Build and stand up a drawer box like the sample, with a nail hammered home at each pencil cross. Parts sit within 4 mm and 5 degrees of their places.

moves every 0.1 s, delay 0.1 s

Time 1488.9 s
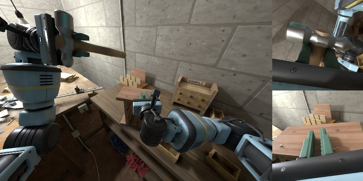C534 R505568348493511599600502507013e585577299 L469510310592502460488597477025e418574292 E496535

L504504499516505493500e503500500
L504502501516504492500e500498501
L504499504516502491500e504497502
L506497506516501490500
L506496506516501490500e508496502
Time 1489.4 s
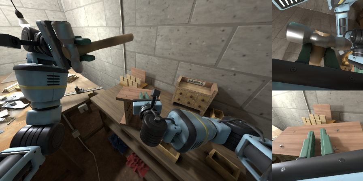C534 R505568348493511599600502507013e585577299 L471511310589501454503600508025e422574293 E496535

L506497507516501490500e500495501
L506497507516501490500e500495502
L505497507515501490500
L506497507515501490500
L506496507515501490500
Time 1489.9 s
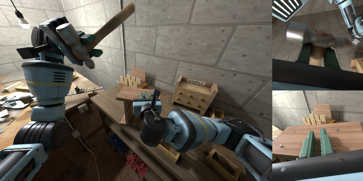C534 R505568348493511599600502507013e585577299 L474509313588499452522590537025e424571294 E496535

L506498506516501490500
L505499506515500491500e499496501
L503500504509500494500e494497500
hold
hold
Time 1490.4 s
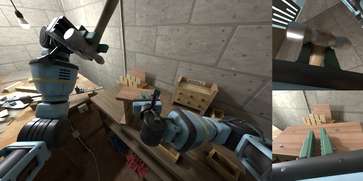C534 R505568348493511599600502507013e585577299 L476509315587497451534575556025e425570294 E496535

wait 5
L500500502
hold
hold
hold
L501506501507501496500
L501512500514501492500
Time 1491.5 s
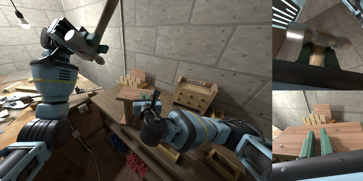C534 R505568348493511599600502507013e585577299 L476509315587497451535575557025e426571294 E496535

L501518498516501490500e497515495
L501521496516501491500e493517493
L500523496516501491500e495518493
L500523496516501491500e493517492
L500524496515501491500e495518492
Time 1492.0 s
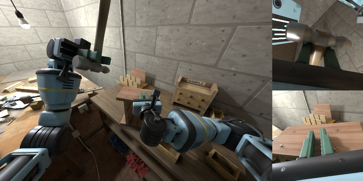C534 R505568348493511599600502507013e585577299 L476520312585497448547546575025e424580291 E496535

L500523496516501491500e499517492
L500523497516501491500e495515492
L500521497516501491500e494513492
L501517501516500491500e496508495
L504511506516499491500e494501498
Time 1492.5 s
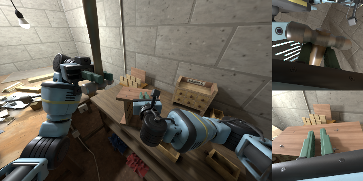C534 R505568348493511599600502507013e585577299 L476532310584499446554513583025e422587287 E496535

L506503512516498492500e498494503
L507497517516497492500e505489507
L508494519516497492500e508488508
L508493520516496492500e503486507
L508493520516496491500e498485506
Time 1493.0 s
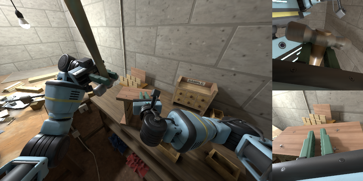C534 R505568348493511599600502507013e585577299 L480532317586502449550478584025e423582290 E496535

L508493520516496491500e500485506
L508493520515497492500
L508493519515497492500
L507495518516496492500
L507498517516496492500
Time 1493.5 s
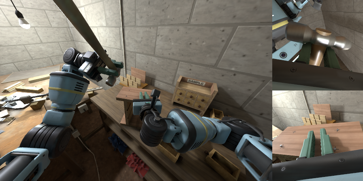C534 R505568348493511599600502507013e585577299 L483529327590502455539446575025e426575293 E496535

L506502514516498493500
L504507511517499493500
L503510509517499493500
L503512508517499494500
L503513507517498494500
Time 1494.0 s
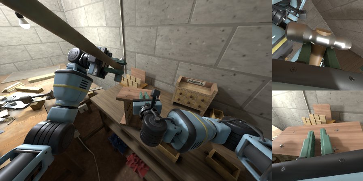C534 R505568348493511599600502507013e585577299 L486532333591504459527420553025e428574293 E496535

L503513507517499494500
L503513507516499494500
L503512507516499494500
L503512507517499494500
L503512507516499495500
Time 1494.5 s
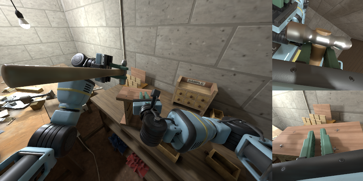C534 R505568348493511599600502507013e585577299 L487538336593506463516404524025e430577292 E496535

L502517506512499496500
L502521505509500497500
L501521503505500498500
L500517502
L500510502
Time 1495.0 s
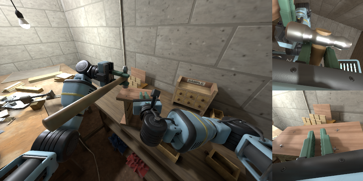C534 R505568348493511599600502507013e585577299 L488548337593507465510401506025e431582290 E496535

hold
hold
L500500501
L499494500
L498464498498500498500
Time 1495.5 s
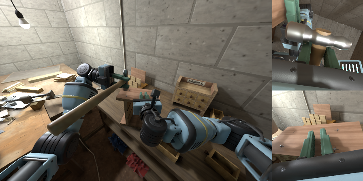C534 R505568348493511599600502507013e585577299 L488549337593507465510401506025e430582290 E496535

L498447496497500496500
L500509497e498512495
L500594502e495552475
L499566504e497536482
L499455501
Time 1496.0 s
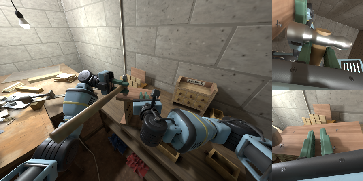C534 R505568348493511599600502507013e585577299 L488558336593500464503400508025e431590287 E496535

L502420502
L502497500
L500591502
L498546503
L499435501
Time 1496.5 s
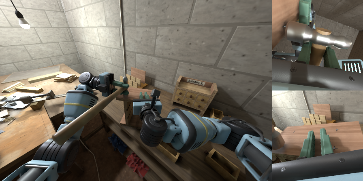C534 R505568348493511599600502507013e585577299 L488557336594501465505400508025e431589287 E496534

L503428502
L503521500e496510494
L499593503
L497526503
L500421501
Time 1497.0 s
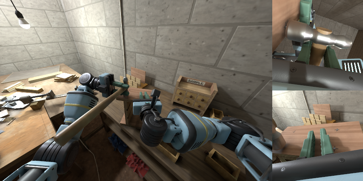C534 R505568348493511599600502507013e585577299 L488556336593502465505401509025e431589287 E496534

L503441501
L502546501
L498591504
L498502502
L501417501e499452523
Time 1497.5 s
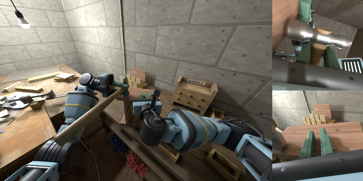C534 R505568348493511599600502507013e585577299 L488554336593501464505401509025e432588288 E496534

L502457500e497476511
L501566501e497534482
L498581504
L498477502
L502416502
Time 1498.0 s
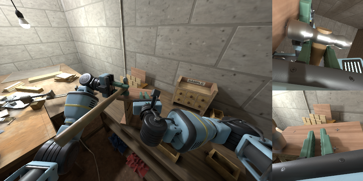C534 R505568348493511599600502507013e585577299 L488553336593501464505401510025e431587288 E496534

L502475500
L501582502
L498567504
L498455501e499478511
L502420501e498455522
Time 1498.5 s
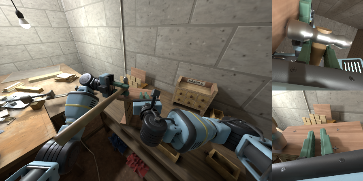C534 R505568348493511599600502507013e585577299 L488550336593502464505401510025e431585289 E496535

L502497499e498498500
L500590502e498547476
L498546504e499526487
L499435502e502466517
L502428502e501460519
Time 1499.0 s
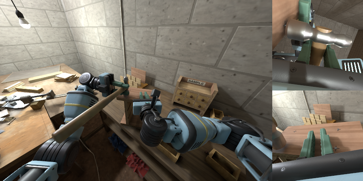C534 R505568348493511599600502507013e585577299 L488547336593502465506401510025e431583290 E496535

L502521500e499510494
L499593502e498549475
L498524503e500514493
L501420502e502455522
L503447501
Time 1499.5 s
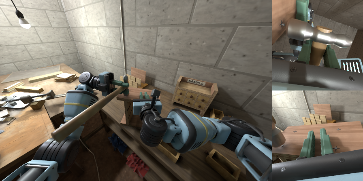C534 R505568348493511599600502507013e585577299 L488543336593502464506401509025e431581290 E496535

L502553500501500500500
L498584503
L497487502
L501417501
L502475500
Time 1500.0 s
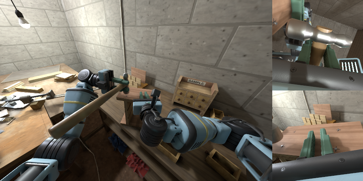C534 R505568348493511599600502507013e585577299 L488540336593503464506400508025e431580291 E496535

L501583502
L498558504e496531485
L499443502
L501428502
L503520499
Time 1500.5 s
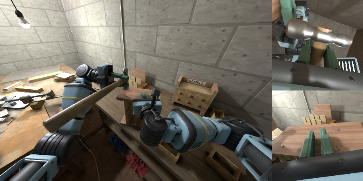C534 R505568348493511599600502507013e584577299 L488541336593504465507400507025e430579292 E496535

L500593502
L498542503498500499500
L499470502
L501466502
L501483500
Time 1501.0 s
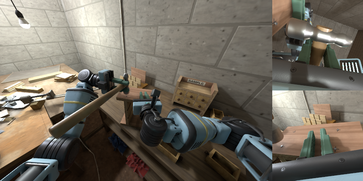C534 R505568348493511599600502507013e584577299 L488550336593503464506401508025e431585289 E496535

hold
hold
L497466500504500502500
L495447498508501505500
L496509499507500504500
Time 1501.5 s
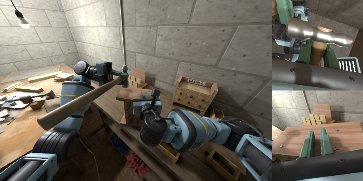C534 R505568348493511599600502507013e585577299 L487537335593508464509400502025e430577292 E496535

L499596503e492551475
L499567503e495538482
L499456501
L502419501
L502498500
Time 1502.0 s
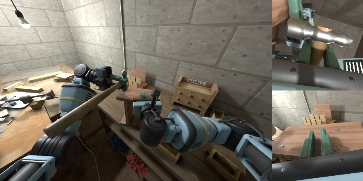C534 R505568348493511599600502507013e585577299 L486540335593510465511401500025e429578292 E496535

L500591503
L498546503
L499435501
L502428501
L502520500
